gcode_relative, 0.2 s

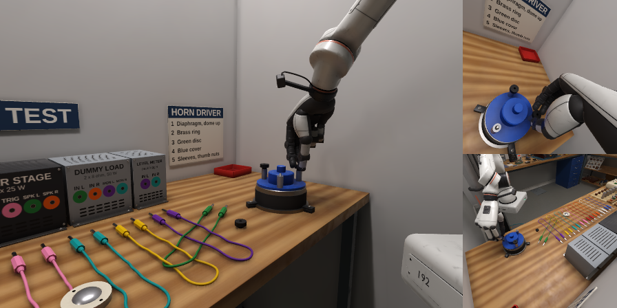R 261 -450 916, -1 0 -100, 12 -99 0, 17, tips 22 46 177, 34 85 177, 9 85 178, -14 61 80, -31 60 72. Base. Camera 422 260 1038, 4 -99 -14, -100 -4 0

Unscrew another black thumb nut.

G91 G1 X0.0 Y0.0 Z0.0 A0.0 B0.0 C-4.0 S18.3
M100 (thumb) 0.9 -4.5 1.3
M100 (index) 0.9 2.2 1.1
M100 (middle) 0.0 3.2 1.2
